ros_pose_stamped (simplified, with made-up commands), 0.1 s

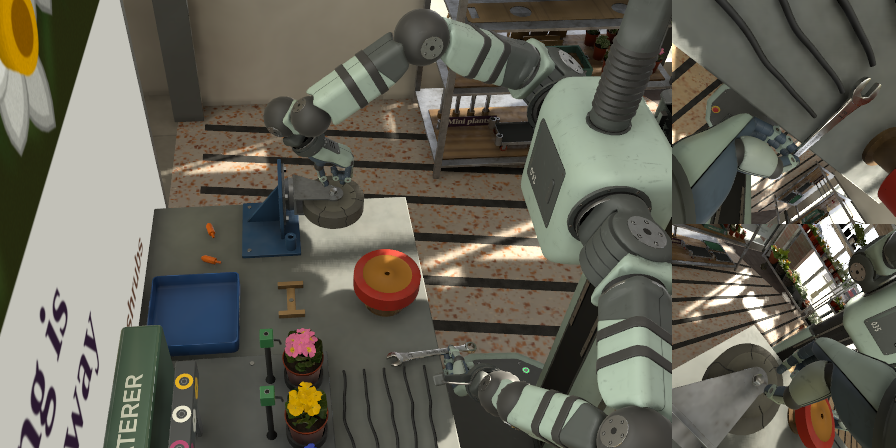R 471 -157 147, 1 0 -100, -99 -13 -1, 11, tips 13 23 105, 13 56 105, 5 37 62, -8 34 55. L 268 152 -1, 17 -97 -15, 5 -14 99, 0, tips 12 -32 104, 19 -43 104, 6 -45 105, -8 -36 47. Base. Camera 524 860 1082, -4 -69 -72, -100 4 2
right_pose: {position: {x: 0.4707, y: -0.1574, z: 0.1467}, orientation: {x: -0.751, y: 0.660, z: -0.003, w: 0.003}}
right_gripper: {position: 0.0108}
right_thumb: {thumb_x: 0.0127, thumb_y: 0.0228, thumb_z: 0.1046}
right_index: {index_x: 0.0127, index_y: 0.0558, index_z: 0.1052}
right_middle: {middle_x: 0.0054, middle_y: 0.0367, middle_z: 0.0623}
right_ring: {ring_x: -0.0085, ring_y: 0.0343, ring_z: 0.0552}
left_pose: {position: {x: 0.2677, y: 0.1518, z: -0.0010}, orientation: {x: 0.754, y: 0.075, z: 0.049, w: 0.651}}
left_gripper: {position: 0.0000}
left_thumb: {thumb_x: 0.0119, thumb_y: -0.0317, thumb_z: 0.1041}
left_index: {index_x: 0.0194, index_y: -0.0433, index_z: 0.1044}
left_middle: {middle_x: 0.0060, middle_y: -0.0448, middle_z: 0.1054}
left_ring: {ring_x: -0.0083, ring_y: -0.0363, ring_z: 0.0466}
base: {forward: 0.0000, left: 0.0000, turn_left: 0.000}

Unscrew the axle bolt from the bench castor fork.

right_pose: {position: {x: 0.4707, y: -0.1588, z: 0.1438}, orientation: {x: -0.754, y: 0.657, z: -0.003, w: 0.002}}
right_gripper: {position: 0.0110}
right_thumb: {thumb_x: 0.0122, thumb_y: 0.0227, thumb_z: 0.1048}
right_index: {index_x: 0.0126, index_y: 0.0562, index_z: 0.1053}
right_middle: {middle_x: 0.0060, middle_y: 0.0366, middle_z: 0.0623}
right_ring: {ring_x: -0.0085, ring_y: 0.0345, ring_z: 0.0553}
left_pose: {position: {x: 0.2680, y: 0.1520, z: -0.0013}, orientation: {x: 0.754, y: 0.075, z: 0.049, w: 0.651}}
left_thumb: {thumb_x: 0.0144, thumb_y: -0.0447, thumb_z: 0.0992}
left_index: {index_x: 0.0182, index_y: -0.0390, index_z: 0.1025}
left_middle: {middle_x: 0.0050, middle_y: -0.0380, middle_z: 0.1020}
left_ring: {ring_x: -0.0083, ring_y: -0.0364, ring_z: 0.0465}
base: {forward: -0.0001, left: 0.0002, turn_left: 0.000}
